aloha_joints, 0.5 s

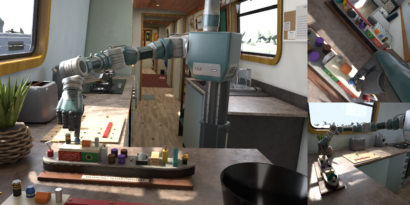R joints 77 29 -78 52 95 -54 -28, 730 -127 124, 0 1 -100, 71 70 1, 0, tips 14 42 123, 17 50 125, 6 43 69, -10 40 61, -21 40 55. Torso joints 809. Base. Camera 1281 546 419, -80 -56 -21, -57 82 4
[1.353, 0.506, -1.367, 0.911, 1.652, -0.935, -0.492, 0.00, 0.014, 0.042, 0.123, 0.017, 0.050, 0.125, 0.006, 0.043, 0.069, -0.010, 0.040, 0.061, -0.021, 0.040, 0.055, 0.809, 0.000, 0.000, 0.000]

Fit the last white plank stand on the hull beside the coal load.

[1.357, 0.715, -1.388, 1.164, 1.672, -0.940, -0.454, 0.23, 0.015, 0.021, 0.124, 0.015, 0.073, 0.125, 0.006, 0.043, 0.074, -0.010, 0.040, 0.065, -0.021, 0.039, 0.059, 0.808, 0.000, 0.000, 0.000]
